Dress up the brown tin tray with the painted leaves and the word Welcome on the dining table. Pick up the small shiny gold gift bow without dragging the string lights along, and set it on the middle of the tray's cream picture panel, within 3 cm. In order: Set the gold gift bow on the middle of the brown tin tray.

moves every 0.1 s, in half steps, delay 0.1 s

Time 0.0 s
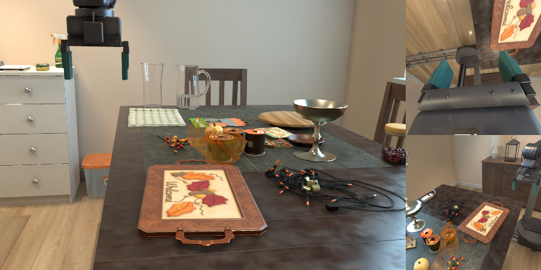C514 R446519441500600500598500519094e442471416

hold
R513500508503506501500
R537500521506516504500
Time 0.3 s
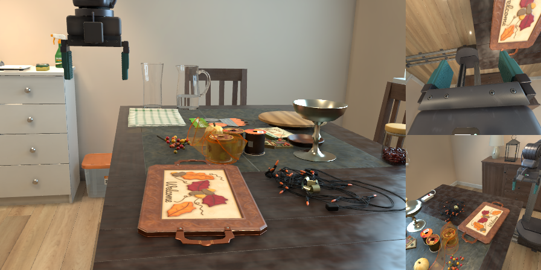C514 R446519441500600500598500519094e442471416

R565500535510526505500
R587500544512534504500
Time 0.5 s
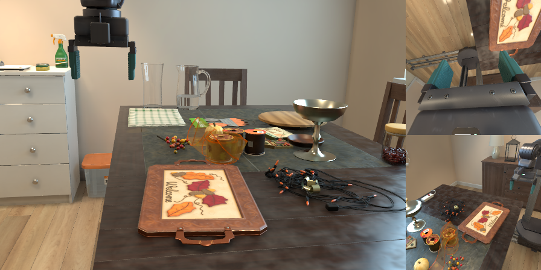C514 R451519443498600503599502513094e445471417

R600498546516538505500
R606498546516538505500
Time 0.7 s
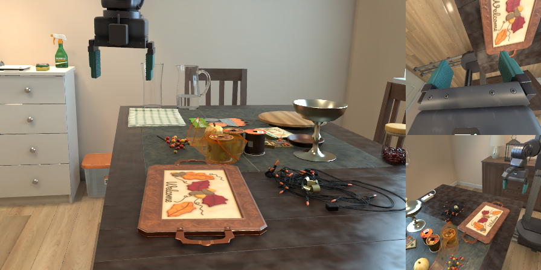C514 R460519448497600507600503501094e453471419

R612496542516538503500
R615496539515538501500
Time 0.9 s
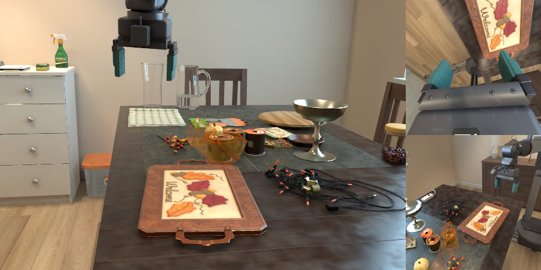C514 R470519452496599513599505488094e462471421

R619494534517538501500
R623494528518540498500
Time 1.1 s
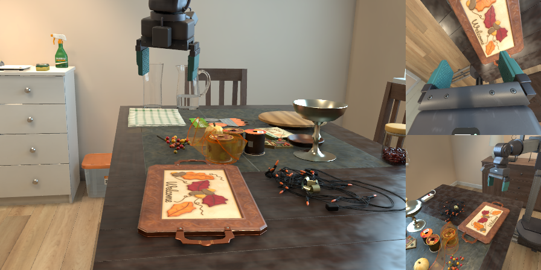C514 R482518456498598519597507475094e471471423

R627492525518540498500
R627492520516540497500
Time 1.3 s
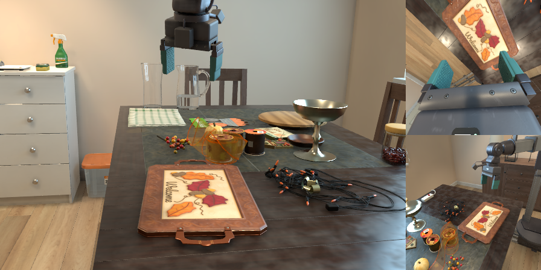C514 R494518459501597525592508463094e481471424

R630492517516540497500
R633490512515538495500
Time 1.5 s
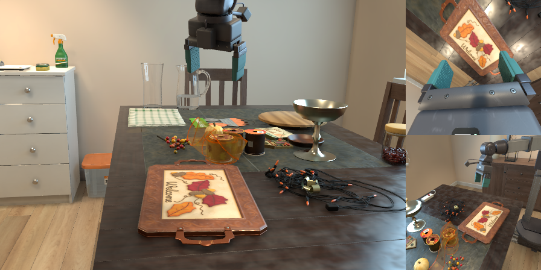C514 R507517460505596529587510451094e490471424

R637490506517540494500
R639490499516540492500
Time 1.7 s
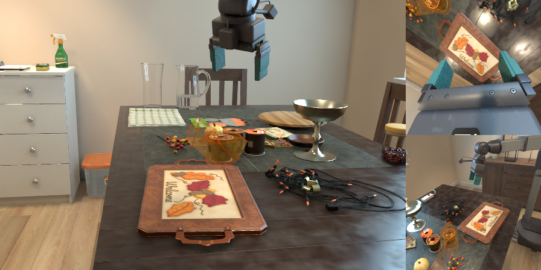C514 R520516462511594533580512441094e499470424

R629490494515536493500
R615490491510528492500
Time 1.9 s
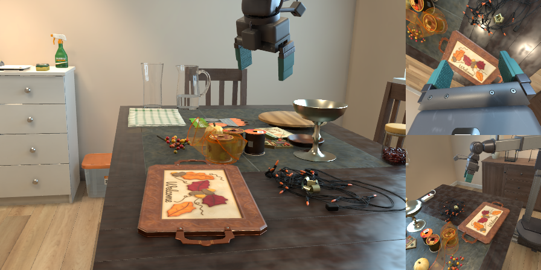C514 R533515461517592536571514431094e508471424

R586494492505518496500
R559496493
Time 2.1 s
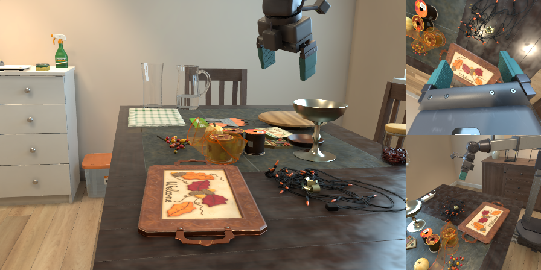C514 R544515461522590537565515426094e516471423

R534498495
R518500496
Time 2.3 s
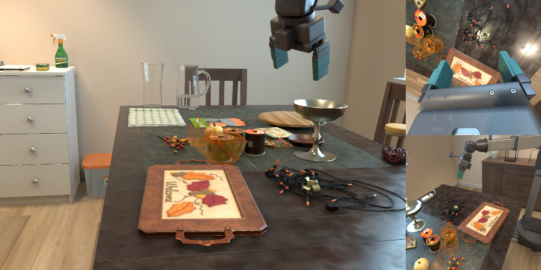C514 R549514460523590537564515424094e522470422

R506500500
hold
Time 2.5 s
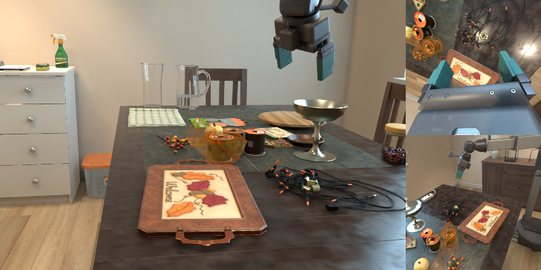C514 R551514460523590537564515424094e524470422

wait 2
R500502500
R500510500e499512498
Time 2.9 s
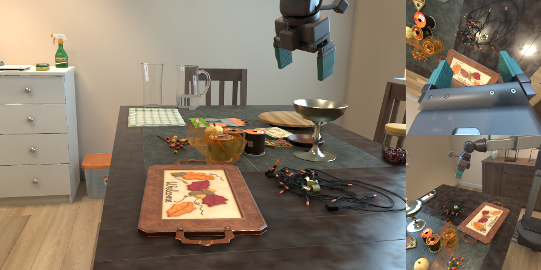C514 R551514460523590537564515424094e524470422

R500522500e499524498
R500536500e499536498
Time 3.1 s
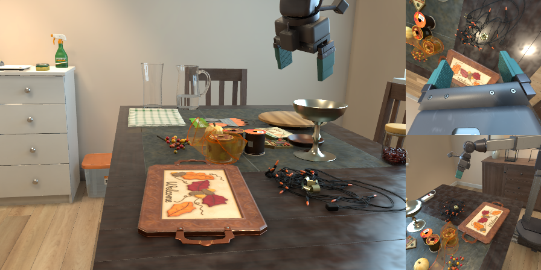C514 R551515460523590537564515424094e524471422

R500548500e500544500
R500556500e501548502
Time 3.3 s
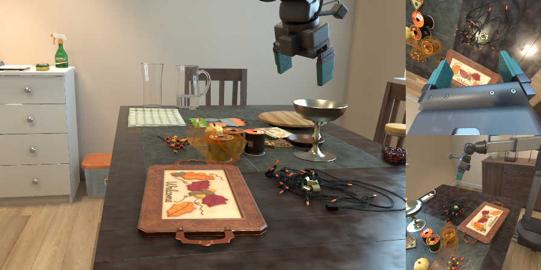C514 R551518460523590537564515424094e524474422

R500562500e501550504
R500562500e501550504
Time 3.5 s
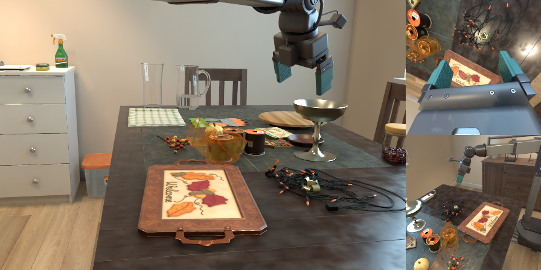C514 R551523460523590537564515424094e524479422

R500558500503500497500e500548500
R500558500e500548500
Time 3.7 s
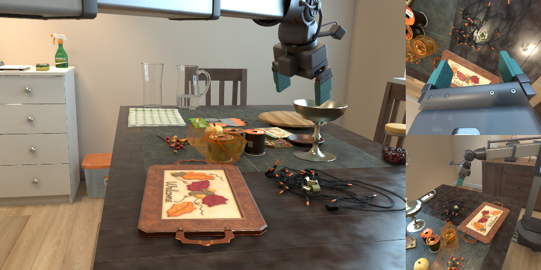C514 R551528460522591536564514424094e524484423

R500558500e500548500
R500558500e503548501
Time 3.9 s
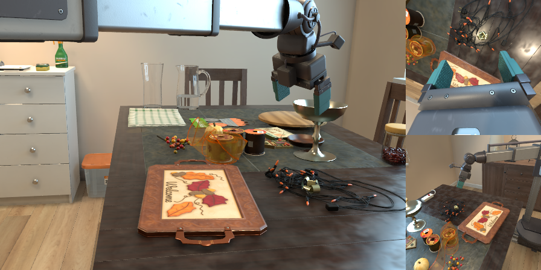C514 R551533460523590536564514424094e524489423

R500560500e503548501
R500560500e503548501
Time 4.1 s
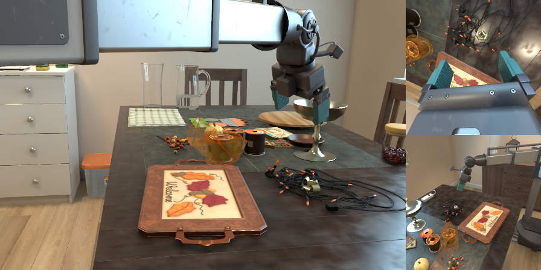C514 R551538460523590536564514424094e524494423

R500560500e503548501
R500558500e503548501
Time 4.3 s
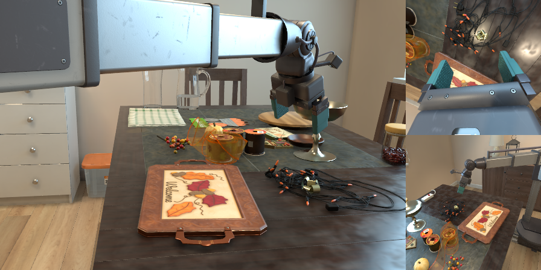C514 R551543460523590536564514424094e524499423

R500558500e502548499
R500558500e503548501
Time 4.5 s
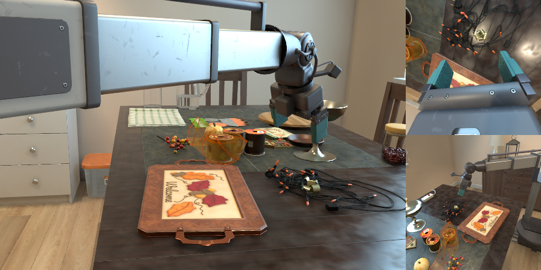C514 R551548460523590536564514424094e524504423

R500558500e503548501
R500558500e503548501
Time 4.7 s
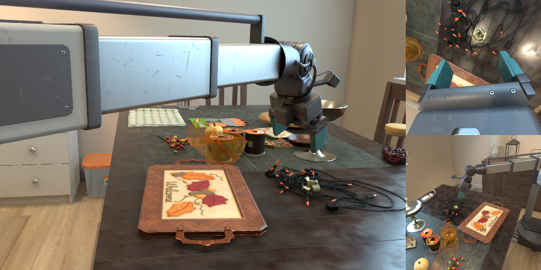C514 R551553460523590536564514424094e524509423

R500556500e500548500
R500546500e499548496
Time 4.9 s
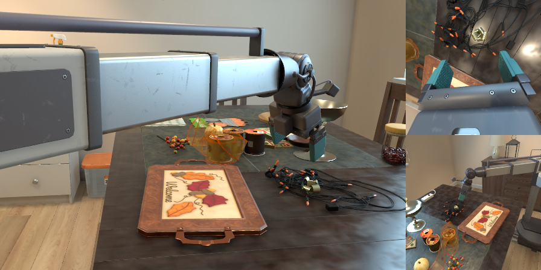C514 R551558460523590536564514424094e524514422

R500534500e499536496
R500518500e499518498
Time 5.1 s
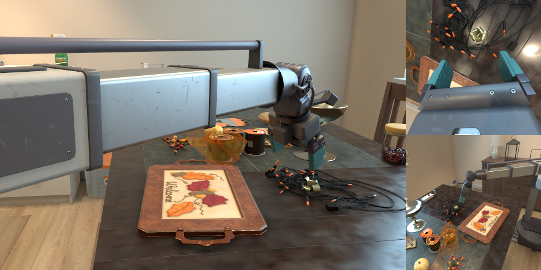C514 R551563460523590537564514424094e523519422

hold
hold
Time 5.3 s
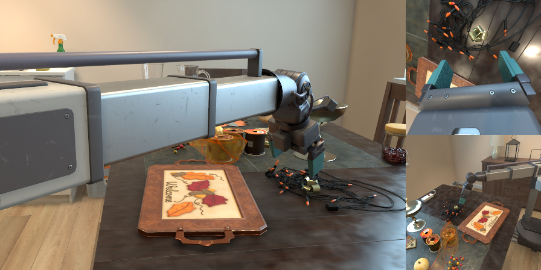C514 R551565460524590538564515425094e523522422

R503498501500500500467
R520500514
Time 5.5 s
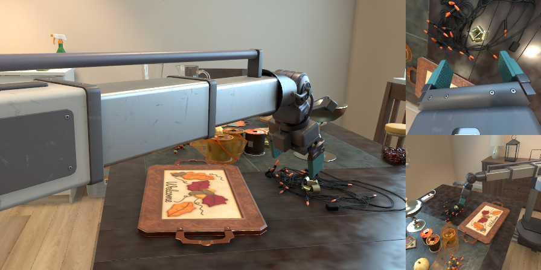C514 R551565460524590538564515425094e523522422

R541500528
R555500538
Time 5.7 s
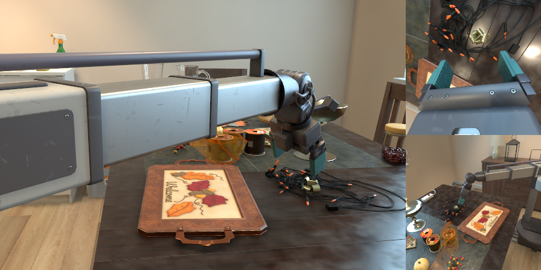C514 R553565461524590538564515425094e524522423

R560500539
R546500531
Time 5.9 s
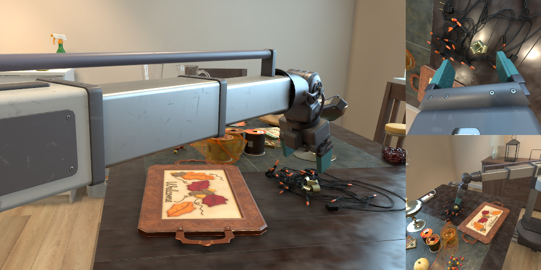C514 R559565465524590537564515425080e530522427

R530500521
R515500512500500500500
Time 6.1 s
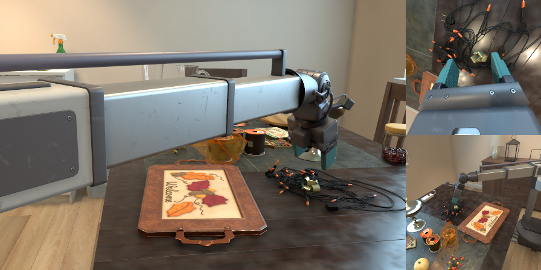C514 R563565468524590537564515424062e535522430

R508500506
R503500501
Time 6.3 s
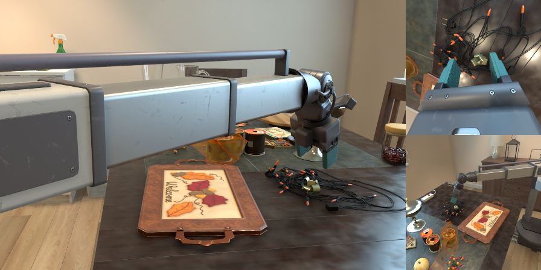C514 R565565469524590537564515424061e537522432

hold
hold
R500504500
